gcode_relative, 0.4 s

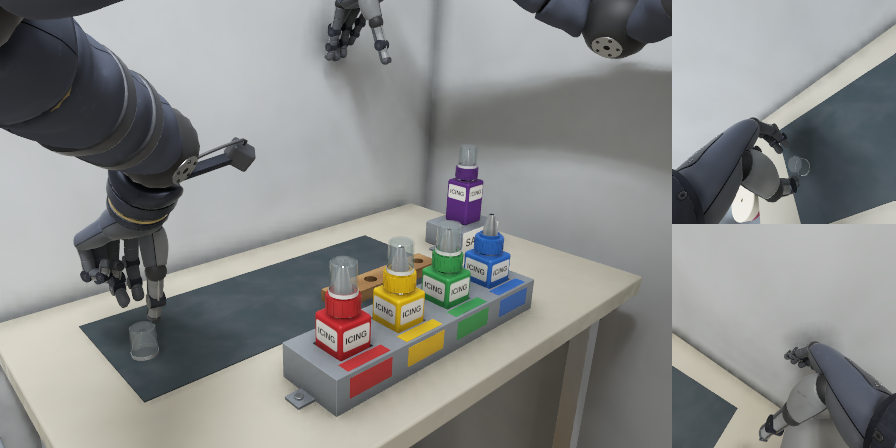R 681 -189 313, 0 0 -100, 100 0 0, 96, tips 15 -12 123, 21 106 124, 4 106 125, -13 107 122, -28 104 102. L 589 253 69, -1 0 -100, -100 0 1, 42, tips 14 -18 124, 24 -75 125, 6 -75 125, -10 -40 66, -21 -39 60. Camera 21 504 374, 67 -66 -34, -70 -72 0

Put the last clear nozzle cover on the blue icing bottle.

T2 G91 G1 X3.6 Y2.5 Z-11.3 A0.0 B0.0 C0.0 S41.3
